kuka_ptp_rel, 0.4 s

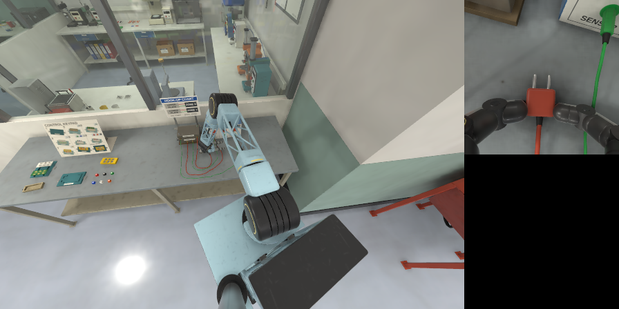R joints 12 81 14 85 54 -24 30, 844 -69 839, 43 -19 -88, -21 -97 11, 29, tips 0 -29 158, 30 127 155, 0 24 159, -30 127 155. Torso joints 830. Camera 4 168 1971, 50 -28 -82, -49 -87 0

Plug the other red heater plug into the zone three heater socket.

PTP_REL {A1 -0.32, A2 -8.60, A3 -0.62, A4 6.77, A5 5.01, A6 1.14, A7 -1.09}
GRIP(14.6)
